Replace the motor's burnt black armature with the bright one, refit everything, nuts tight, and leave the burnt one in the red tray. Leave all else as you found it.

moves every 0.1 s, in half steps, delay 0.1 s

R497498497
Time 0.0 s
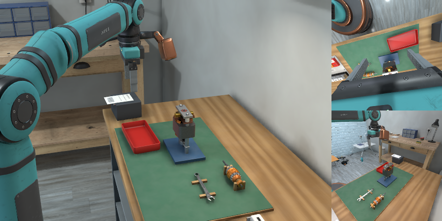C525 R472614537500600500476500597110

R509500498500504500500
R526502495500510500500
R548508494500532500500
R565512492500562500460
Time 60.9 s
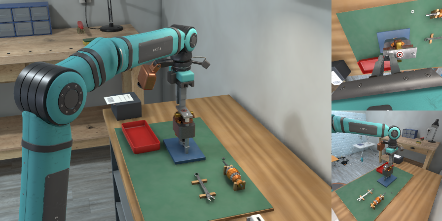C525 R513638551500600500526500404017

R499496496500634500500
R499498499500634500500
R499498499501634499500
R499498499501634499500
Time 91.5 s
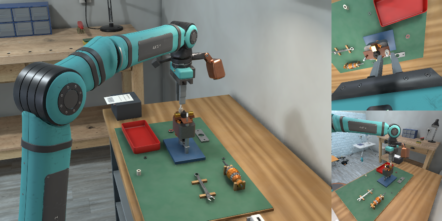C525 R513636551500600500474500597023

hold
R499498499
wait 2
R499508499
R499518499
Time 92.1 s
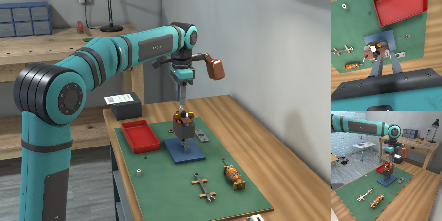C525 R513636551500600500474500597023

R499530499
R499534499
R497530497
R497522497
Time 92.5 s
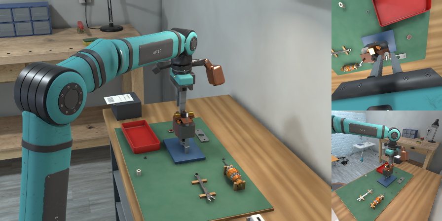C525 R513642551500600500474500597023

R497512497
hold
hold
R500498497500500500477
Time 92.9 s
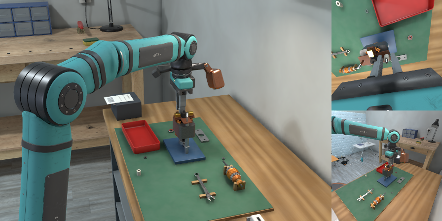C525 R513644551500600500474500597023

hold
hold
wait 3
R499480499
R499462499
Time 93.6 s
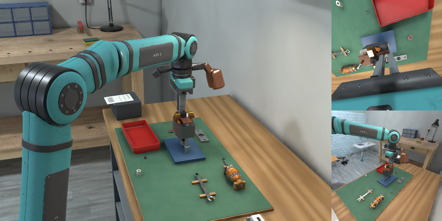C525 R513644551500600500474500597013

R497442497
R499436499
R500440508
R500456521
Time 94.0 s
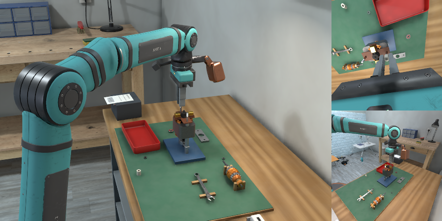C525 R513637551500600500474500597013

R504492540
R507528558
R509570573
R509598581
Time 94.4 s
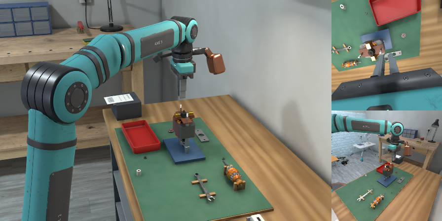C525 R514634558500600500474500597013

R509616578
R509622575
R508624568
R506622560
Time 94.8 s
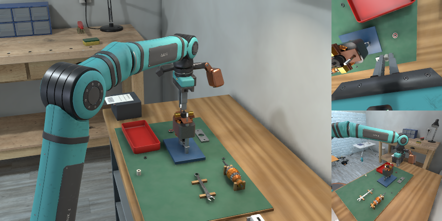C525 R516653572500600500474500597013

R504608545
R503588530
R502560514
R500540503
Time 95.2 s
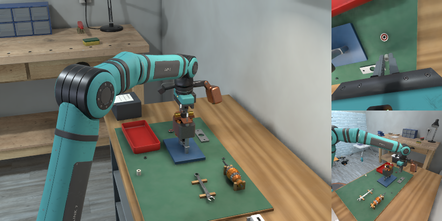C525 R517673581500600500474500596013

R499518499
hold
R499498499
hold
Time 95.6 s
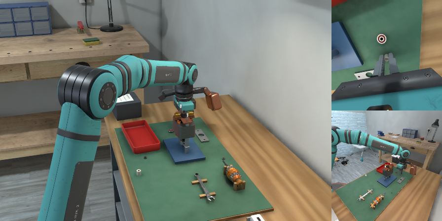C525 R517679582500600500474500597013

hold
R499498499500500500510
R499496499
hold
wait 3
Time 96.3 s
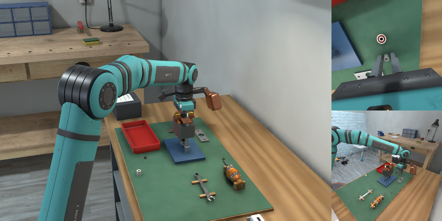C525 R517679582500600500474500597023

R499482499
R499464499
R499440496
R499420496
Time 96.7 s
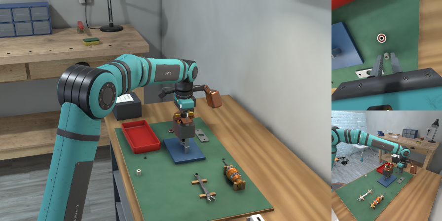C525 R517675582500600500474500597023

R499398490
R498380486500500500540
R498370474500500500540
R496366463500500500540
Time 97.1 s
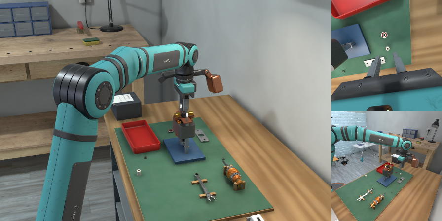C525 R517658581500600500474500597046

R497372446500500500540
R496382430500500500531
R493402409
R492426391
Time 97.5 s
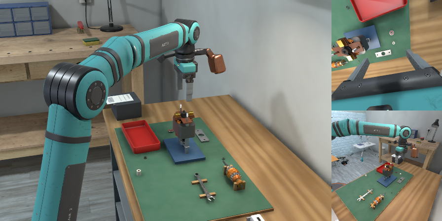C525 R517636571500600500474500597104

R491460378
R493488377
R493516395
R495530421
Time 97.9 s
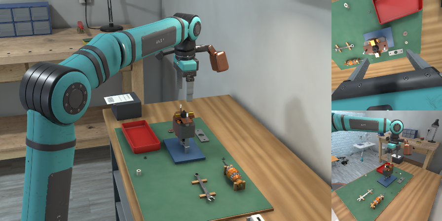C525 R516630550500600501474499597104

R498532453
R498524477
R498516491
R497508497
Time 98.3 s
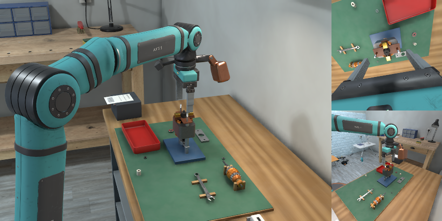C525 R515635543500600500474500597104

hold
hold
hold
R499510499
R499522499
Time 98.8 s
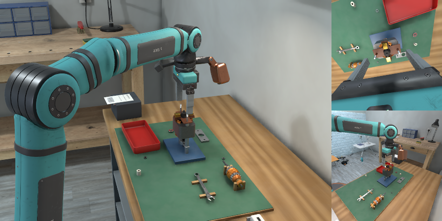C525 R515636543500600500474500597104

R499536499
R499540499
R499538499
R499530496
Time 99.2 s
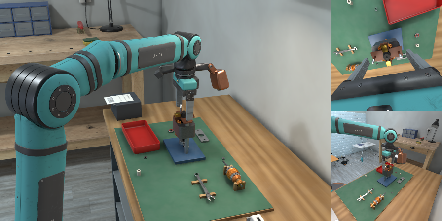C525 R515643543500600500474500597104

R499518496
hold
hold
hold
